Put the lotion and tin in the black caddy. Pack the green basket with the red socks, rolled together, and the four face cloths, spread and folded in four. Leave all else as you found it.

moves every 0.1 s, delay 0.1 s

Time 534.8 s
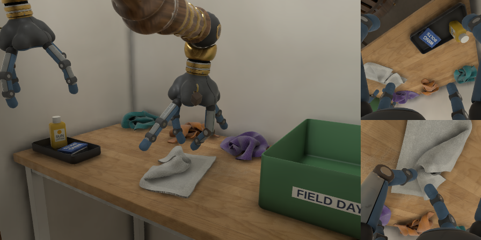C514 R504564440489599508433487573025t500478679i646500657m500523679r354500657e477475338 L407531452511598517407504537180t500600679i599500679m500401679r400500679e316453378

R494499501498510498500
R497499500499506499500
hold
hold
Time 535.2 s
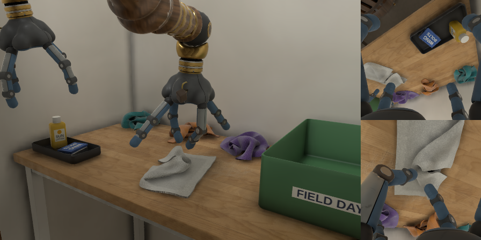C514 R502564440493600507443490582025t500478679i646500657m500523679r354500657e476475338 L407531452511598517407504537180t500600679i599500679m500401679r400500679e316453378

R497499500499505500500
R495498501498509499500
R494498501498510498500
R494499501498511498500
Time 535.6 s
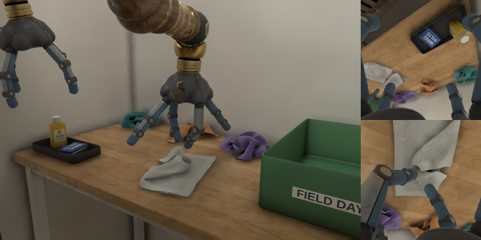C514 R501564441494600505449492586025t500478679i646500657m500523679r354500657e477475339 L407531452511598517407504537180t500600679i599500679m500401679r400500679e316453378

R494499501498511498500
R494498501498511498500
R494498501498510498500
R494499501498510498500
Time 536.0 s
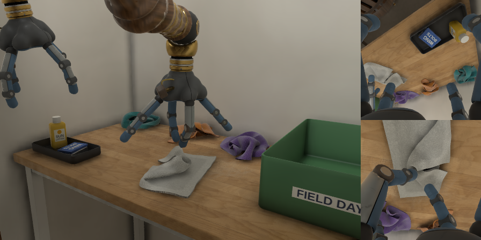C514 R498563442498600503465497594025t500478679i646500657m500523679r354500657e477475340 L407531452511598517407504537180t500600679i599500679m500401679r400500679e316453378

R495499501499511499500
R496499501499511500500
R496500501500511500500
R496501501500511500500
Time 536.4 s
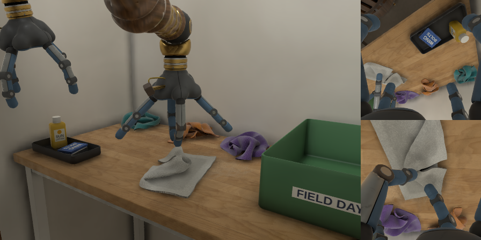C514 R496563442500600500481500598025t500478679i646500657m500523679r354500657e478475341 L407531452511598517407504537180t500600679i599500679m500401679r400500679e316453378

R495501500500511500500
R496500500500510500500
R496500500500510500500
R496500501500511500500
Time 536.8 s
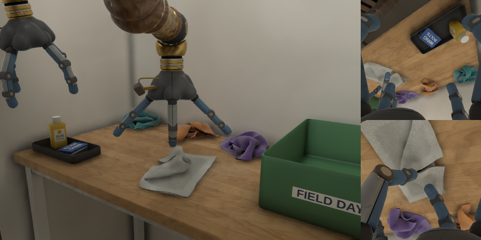C514 R494564443500600500498500600025t500478679i646500657m500523679r354500657e478475342 L407531452511598517407504537180t500600679i599500679m500401679r400500679e316453378

R496500501501511501500
R496500500501511501500
R495500500500511500500
R495500500500511500500
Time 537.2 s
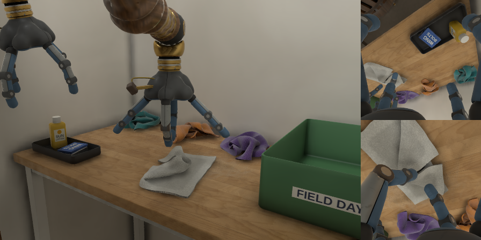C514 R492564444500600501516499599025t500478679i646500657m500523679r354500657e478475342 L407531452511598517407504537180t500600679i599500679m500401679r400500679e316453378

R496500501500510500500
R497500500500508500500
R498500500500506500500
R498500500501505500500
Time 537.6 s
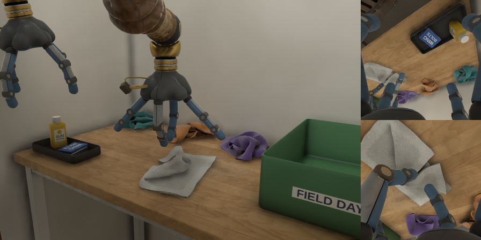C514 R490564445500600500531500595025t500478679i646500657m500523679r354500657e479475343 L407531452511598517407504537180t500600679i599500679m500401679r400500679e316453378

hold
hold
hold
R500502499t500497500m500503500
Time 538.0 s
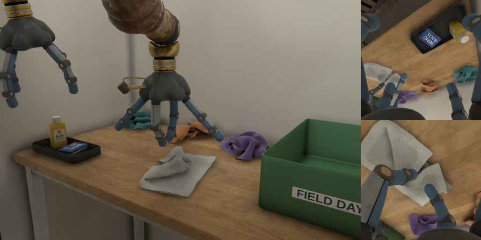C514 R489564445501600501535499594025t500478679i646500657m500523679r354500657e479475343 L407531452511598517407504537180t500600679i599500679m500401679r400500679e316453378

R499505500t500495500m500505500
R499507501
R499508502
R498510503t500499500
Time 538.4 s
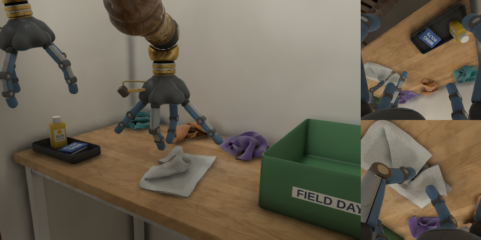C514 R489567446501600501535499594034t500473679i646500657m500527679r354500657e479475344 L407531452511598517407504537180t500600679i599500679m500401679r400500679e316453378

R498512502
R498512501
R499512502
R500512501
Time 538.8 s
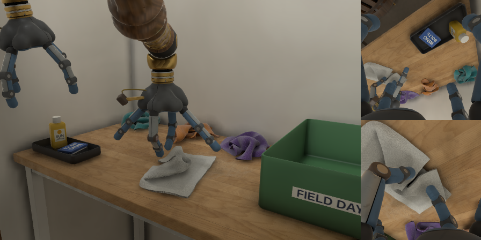C514 R488573447501600501535499594035t500472679i646500657m500527679r354500657e481474346 L407531452511598517407504537180t500600679i599500679m500401679r400500679e316453378

R500512500
R499511499500500501500
R500510498
R500508499
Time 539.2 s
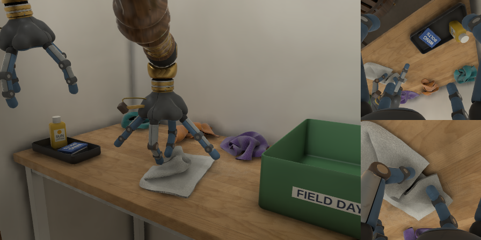C514 R488578448500600500535500594035t500472679i646500657m500528679r354500657e483474349 L407531452511598517407504537180t500600679i599500679m500401679r400500679e316453378

R500505499
R501502499
hold
hold
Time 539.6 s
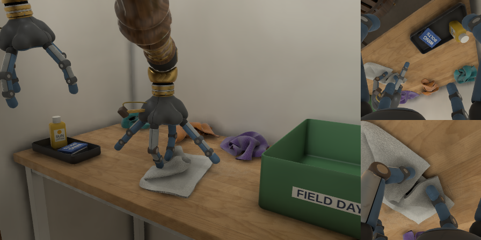C514 R488580448500600500535500594035t500472679i646500657m500527679r354500657e484474350 L407531452511598517407504537180t500600679i599500679m500401679r400500679e316453378

Rt500497500m500503500
R501500498t500490500m500509500
R502500498t500483500m500514500
Rt500477499m500517500
R502499498t500474499m500519501
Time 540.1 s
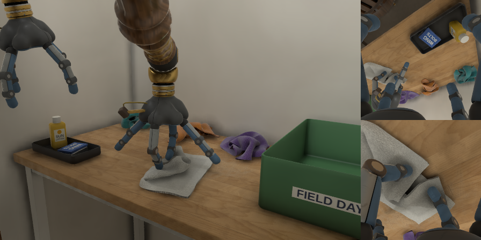C514 R488580447500600500535500594052t500463678i646500657m500535678r354500657e484474349 L407531452511598517407504537180t500600679i599500679m500401679r400500679e316453378

R502499498t500478498m500515500
Rt500492500
R502500499t500504501
R502500498t500504501i498500501m500490498r502500501
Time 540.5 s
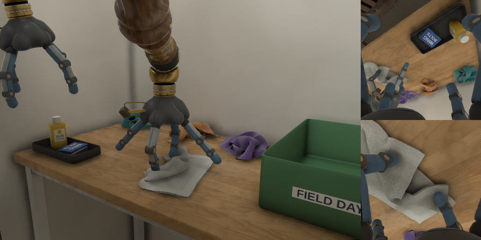C514 R489580447500600500535500594097t500436677i646500657m500553678r354500657e483474349 L407531452511598517407504537180t500600679i599500679m500401679r400500679e316453378

R502499498t500511498i493500506m500477494r505500504
R502499498t500519495i492500506m500467488r508500506
Rt500516497i492500506m500478493r508500506
R502500499t500496503i506500495m500521506r496500497
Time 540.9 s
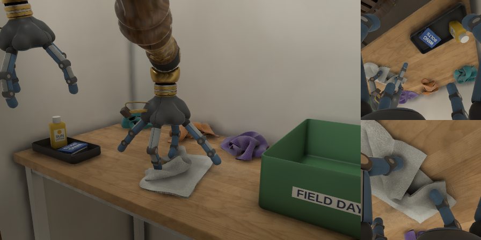C514 R489580447500600500535500594073t500446677i642500661m500538675r357500660e483474349 L407531452511598517407504537180t500600679i599500679m500401679r400500679e316453378

Rt500488505i507500494m500530510
R501499498t500490503i507500495
Rt500495501i503500498m500511502r498500498
Rm499506500
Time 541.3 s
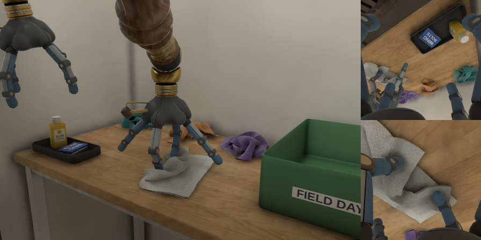C514 R490580447500600500535500594081t500447679i644500659m500548678r355500659e483474349 L407531452511598517407504537180t500600679i599500679m500401679r400500679e316453378

hold
Rm499504500
R501500499t500496500m500505500
R502500499t500489500m500510500
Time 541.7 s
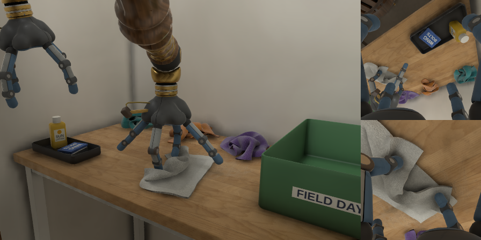C514 R490580447500600500535500594091t500445679i646500657m500556679r355500658e483474349 L407531452511598517407504537180t500600679i599500679m500401679r400500679e316453378

R503500498t500482499m500514500
R504500497t500477499m500520500
R504499497t500475498m500524499
R503499498t500480499m500521499
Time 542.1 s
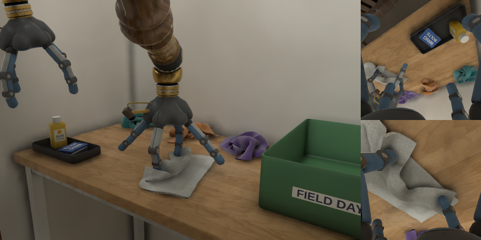C514 R491580446500600500535500594123t500427678i646500657m500570679r354500658e483474349 L407531452511598517407504537180t500600679i599500679m500401679r400500679e316453378

R503500498t500488499m500514499
R503500498t500501501m500503500
R503500497t500515502i498500501m500486501r502500502
R504500497t500525501i495500504m500471500r506500505
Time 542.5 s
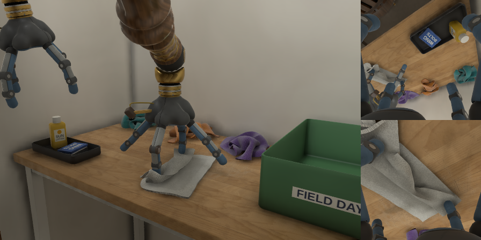C514 R492580446500600500535500594160t500409677i646500657m500589678r354500658e483474348 L407531452511598517407504537180t500600679i599500679m500401679r400500679e316453378

R504499498t500530498i493500506m500461496r508500506
R503499498t500523497i492500506m500468495r508500506
R503500497i492500506m500484497r508500506
R503500498t500513499i492500506m500490499r508500505
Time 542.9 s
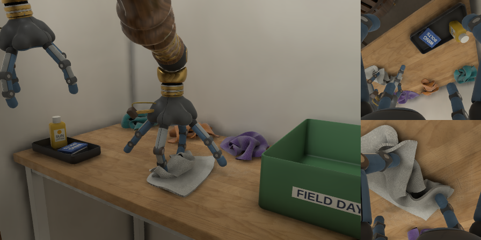C514 R494580445500600500535500594090t500442677i639500663m500551676r362500664e483474348 L407531452511598517407504537180t500600679i599500679m500401679r400500679e316453378

R503500498t500509500i492500505m500497501r508500505
Rt500505501i492500505m500500502r508500505
Rt500501501i492500505m500502502r507500504
R501499499t500500501i493500504m500502502r506500504
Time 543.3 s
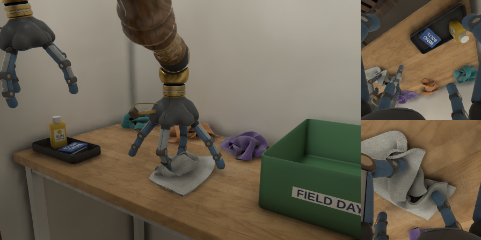C514 R495580445500600500535500594072t500453677i629500670m500544676r372500670e483474347 L407531452511598517407504537180t500600679i599500679m500401679r400500679e316453378

Rt500500501i499500500m500502501r501500501
Ri505500497m500502501r495500497
Ri510500494r491500495
Rt500478503i505500496m500513503r495500496
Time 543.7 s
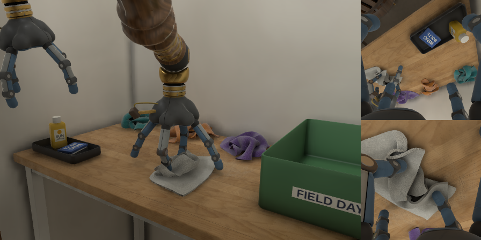C514 R495580445500600500535500594074t500453678i625500672m500546677r375500672e483474347 L407531452511598517407504537180t500600679i599500679m500401679r400500679e316453378

Ri505500496m500513503r496500496
Rt500480501i504500496m500513502r496500496
Rt500484499i505500495m500512501r494500495
Ri506500495m500511500r492500494
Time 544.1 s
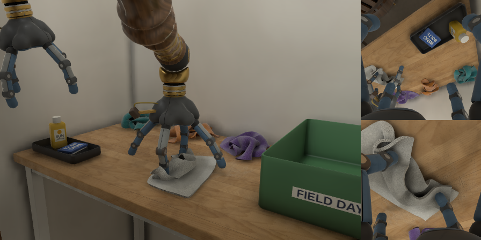C514 R495580445500600500535500594103t500434681i632500668m500557680r369500668e483474347 L407531452511598517407504537180t500600679i599500679m500401679r400500679e316453378

Ri506500495m500511500r494500495
Rt500497499m500511499
Rm500511499
Rm500510499
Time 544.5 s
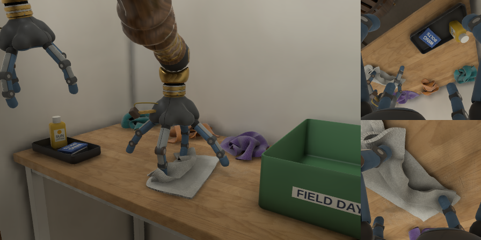C514 R495580445500600500535500594129t500421679i639500661m500570680r361500661e483474347 L407531452511598517407504537180t500600679i599500679m500401679r400500679e316453378

hold
hold
hold
hold
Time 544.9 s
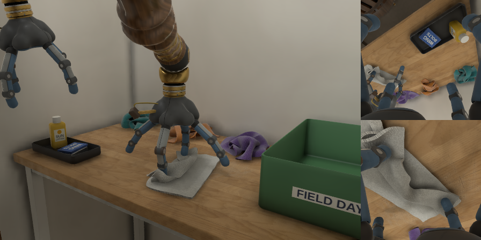C514 R495580445500600500535500594137t500421679i640500661m500578679r360500661e483474347 L407531452511598517407504537180t500600679i599500679m500401679r400500679e316453378

R502499498
R505498497
R507496496
R508494496
R509492496
